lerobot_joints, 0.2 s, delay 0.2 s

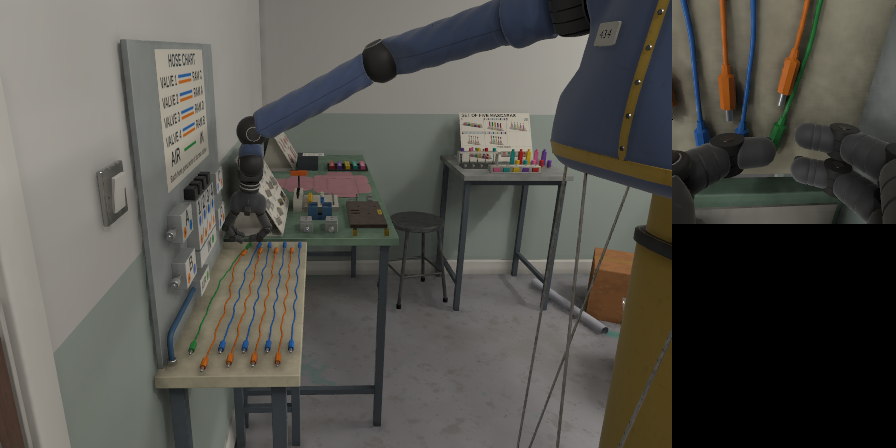R joints 67 59 -95 60 -58 -9 102, 782 -801 27, 8 -18 -98, 98 -18 11, 13, tips 0 -18 159, 15 17 160, -15 17 160. Torso joints 915. Base. Camera 870 772 606, -22 -92 -32, -97 23 1
{"j1.pos": 67.0, "j2.pos": 59.4, "j3.pos": -95.1, "j4.pos": 59.7, "j5.pos": -57.6, "j6.pos": -9.0, "j7.pos": 101.8, "grip.pos": 8, "thumb_x.pos": 0.0, "thumb_y.pos": -18.2, "thumb_z.pos": 158.8, "index_x.pos": 15.2, "index_y.pos": 17.1, "index_z.pos": 160.4, "middle_x.pos": -15.2, "middle_y.pos": 16.7, "middle_z.pos": 160.0, "t1.pos": 914.6, "forward.pos": 0.0, "left.pos": 0.0, "turn_left.pos": 0.0}

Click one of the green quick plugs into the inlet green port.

{"j1.pos": 66.5, "j2.pos": 58.4, "j3.pos": -94.0, "j4.pos": 59.3, "j5.pos": -59.1, "j6.pos": -11.7, "j7.pos": 113.1, "grip.pos": 8, "thumb_x.pos": 0.0, "thumb_y.pos": -18.2, "thumb_z.pos": 158.9, "index_x.pos": 15.2, "index_y.pos": 17.0, "index_z.pos": 160.5, "middle_x.pos": -15.2, "middle_y.pos": 17.2, "middle_z.pos": 160.5, "t1.pos": 915.2, "forward.pos": 0.0, "left.pos": 0.0, "turn_left.pos": 0.0}
